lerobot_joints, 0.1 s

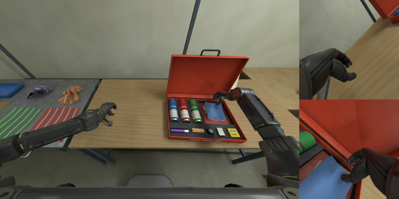R joints 36 51 -26 64 57 -53 -3, 598 -481 82, 0 0 -100, 100 -5 0, 36, tips 13 15 105, 18 64 106, 4 64 105, -10 64 102, -23 66 92. L joints 39 68 -71 123 3 -45 75, 495 228 108, 33 -6 -94, -93 17 -34, 24, tips 13 -21 105, 17 -58 105, 4 -58 105, -10 -58 102, -23 -60 92. Torso joints 769. Base. Head 0 49. Camera 131 0 636, 66 0 -75, 0 -100 0
{"right_j1.pos": 35.6, "right_j2.pos": 50.6, "right_j3.pos": -26.0, "right_j4.pos": 64.0, "right_j5.pos": 56.9, "right_j6.pos": -52.7, "right_j7.pos": -2.9, "right_grip.pos": 45, "right_thumb_x.pos": 12.6, "right_thumb_y.pos": 14.9, "right_thumb_z.pos": 104.6, "right_index_x.pos": 17.8, "right_index_y.pos": 63.7, "right_index_z.pos": 105.5, "right_middle_x.pos": 3.6, "right_middle_y.pos": 64.0, "right_middle_z.pos": 105.1, "right_ring_x.pos": -10.4, "right_ring_y.pos": 63.9, "right_ring_z.pos": 102.1, "right_little_x.pos": -23.1, "right_little_y.pos": 65.6, "right_little_z.pos": 91.5, "left_j1.pos": 39.4, "left_j2.pos": 67.7, "left_j3.pos": -70.8, "left_j4.pos": 122.5, "left_j5.pos": 2.7, "left_j6.pos": -45.3, "left_j7.pos": 75.4, "left_grip.pos": 30, "left_thumb_x.pos": 12.7, "left_thumb_y.pos": -20.9, "left_thumb_z.pos": 104.8, "left_index_x.pos": 17.3, "left_index_y.pos": -57.8, "left_index_z.pos": 105.1, "left_middle_x.pos": 3.5, "left_middle_y.pos": -57.9, "left_middle_z.pos": 105.1, "left_ring_x.pos": -10.4, "left_ring_y.pos": -57.9, "left_ring_z.pos": 101.9, "left_little_x.pos": -23.5, "left_little_y.pos": -59.7, "left_little_z.pos": 91.5, "t1.pos": 768.8, "forward.pos": 0.0, "left.pos": 0.0, "turn_left.pos": 0.0, "pan.pos": 0.1, "tilt.pos": 48.8}

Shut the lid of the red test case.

{"right_j1.pos": 35.1, "right_j2.pos": 51.2, "right_j3.pos": -25.8, "right_j4.pos": 65.1, "right_j5.pos": 57.0, "right_j6.pos": -52.8, "right_j7.pos": -2.3, "right_grip.pos": 45, "right_thumb_x.pos": 12.6, "right_thumb_y.pos": 15.0, "right_thumb_z.pos": 104.6, "right_index_x.pos": 17.8, "right_index_y.pos": 63.8, "right_index_z.pos": 105.5, "right_middle_x.pos": 3.6, "right_middle_y.pos": 64.0, "right_middle_z.pos": 105.1, "right_ring_x.pos": -11.0, "right_ring_y.pos": 63.6, "right_ring_z.pos": 102.4, "right_little_x.pos": -23.5, "right_little_y.pos": 66.0, "right_little_z.pos": 91.7, "left_j1.pos": 39.4, "left_j2.pos": 67.7, "left_j3.pos": -70.8, "left_j4.pos": 122.6, "left_j5.pos": 2.6, "left_j6.pos": -45.3, "left_j7.pos": 75.4, "left_grip.pos": 30, "left_thumb_x.pos": 12.9, "left_thumb_y.pos": -20.9, "left_thumb_z.pos": 104.8, "left_index_x.pos": 17.3, "left_index_y.pos": -57.9, "left_index_z.pos": 105.0, "left_middle_x.pos": 3.5, "left_middle_y.pos": -57.7, "left_middle_z.pos": 105.1, "left_ring_x.pos": -10.4, "left_ring_y.pos": -57.8, "left_ring_z.pos": 101.9, "left_little_x.pos": -23.4, "left_little_y.pos": -59.3, "left_little_z.pos": 91.5, "t1.pos": 768.8, "forward.pos": -0.1, "left.pos": 0.0, "turn_left.pos": 0.0, "pan.pos": 0.2, "tilt.pos": 48.7}
